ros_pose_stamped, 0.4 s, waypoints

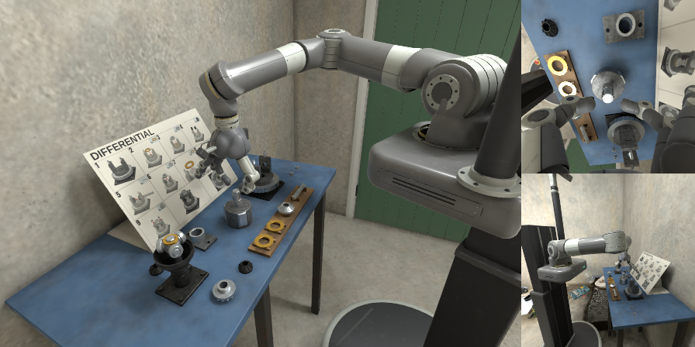R 438 338 121, 0 0 -100, 98 18 0, 39, tips 0 -32 158, 30 124 157, 0 30 160, -30 125 157. Base. Camera -151 677 520, 71 -52 -47, -62 -78 -7
pose: {position: {x: 0.4380, y: 0.3377, z: 0.1214}, orientation: {x: 0.641, y: 0.767, z: -0.001, w: 0.002}}
gripper: {position: 0.0389}
thumb: {thumb_x: 0.0000, thumb_y: -0.0322, thumb_z: 0.1578}
index: {index_x: 0.0303, index_y: 0.1242, index_z: 0.1573}
middle: {middle_x: 0.0000, middle_y: 0.0300, middle_z: 0.1603}
ring: {ring_x: -0.0303, ring_y: 0.1246, ring_z: 0.1571}
base: {forward: 0.0000, left: 0.0000, turn_left: 0.000}

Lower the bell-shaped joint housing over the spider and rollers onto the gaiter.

pose: {position: {x: 0.4391, y: 0.3363, z: 0.0697}, orientation: {x: 0.642, y: 0.767, z: -0.001, w: 0.002}}
gripper: {position: 0.0385}
index: {index_x: 0.0303, index_y: 0.1239, index_z: 0.1575}
middle: {middle_x: 0.0000, middle_y: 0.0305, middle_z: 0.1604}
ring: {ring_x: -0.0303, ring_y: 0.1242, ring_z: 0.1570}
base: {forward: 0.0002, left: 0.0000, turn_left: 0.000}
